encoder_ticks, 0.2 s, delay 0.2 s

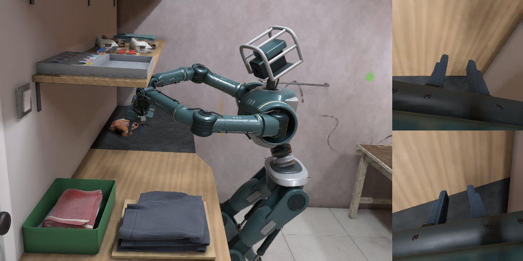R joints 111 14 -114 62 -73 74 -47, 622 -98 983, 24 0 -97, 97 1 24, 33. L joints 92 20 -79 63 87 -83 -48, 624 78 983, 23 -24 -94, 97 1 24, 33. Torso joints 327. Base. Camera 465 1626 1516, -7 -95 -31, -100 5 6
3312,2207,755,2750,1219,2893,1515,33,3100,2271,1155,2766,3039,1109,1502,33,327,0,0,2048

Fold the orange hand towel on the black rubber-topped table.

3311,2206,755,2749,1219,2893,1514,33,3099,2271,1155,2765,3039,1109,1501,33,327,-7,-50,2049
